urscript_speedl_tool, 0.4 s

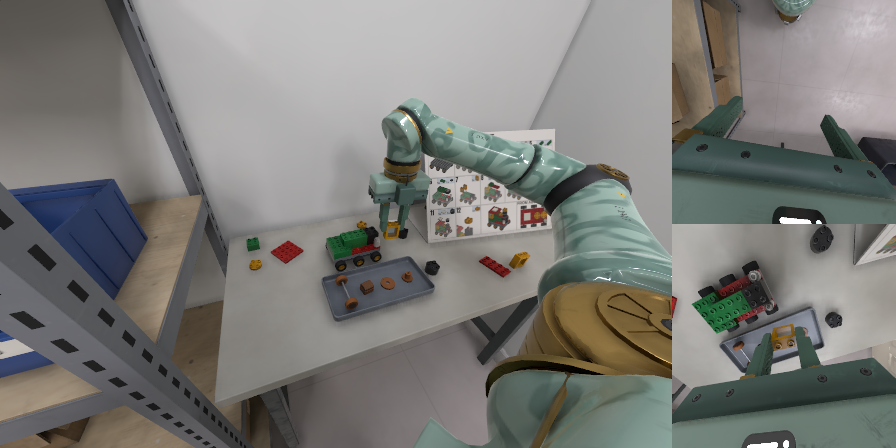R 128 303 414, 1 100 -1, 99 -1 15, 31. L -401 276 -335, 1 100 0, 20 0 -98, 110. Base. Head -42 36. Camera 428, 0 59 81, 100 0 0

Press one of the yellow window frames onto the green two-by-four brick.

speedl(in_tool([0.124, -0.237, 0.007, 0.00, 0.00, -0.33]), a=5) # right
rq_move(207) # right
speedl(in_tool([0.000, 0.000, 0.000, 0.00, 0.00, 0.00]), a=5) # left
rq_move(0) # left
set_base([0.000, 0.000, 0.000])
set_head([0.00, 0.00])
